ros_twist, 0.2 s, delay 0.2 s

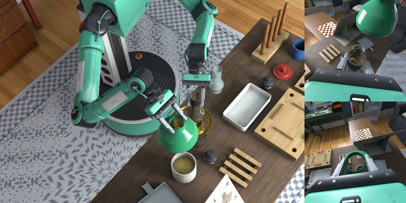R 638 -526 429, 77 -18 -62, -23 -97 0, 59. L 625 -354 308, 32 -74 -58, -92 -40 1, 43. Base. Camera 1010 -1113 1738, -33 41 -85, 87 49 -10

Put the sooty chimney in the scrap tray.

right_twist: {linear: {x: 0.000, y: 0.000, z: 0.000}, angular: {x: 0.00, y: 0.00, z: 0.00}}
right_gripper: {position: 0.051}
left_twist: {linear: {x: 0.169, y: 0.167, z: -0.026}, angular: {x: -0.01, y: 0.00, z: 0.47}}
left_gripper: {position: 0.037}
cmd_vel: {linear: {x: 0.000, y: 0.000}, angular: {z: 0.00}}
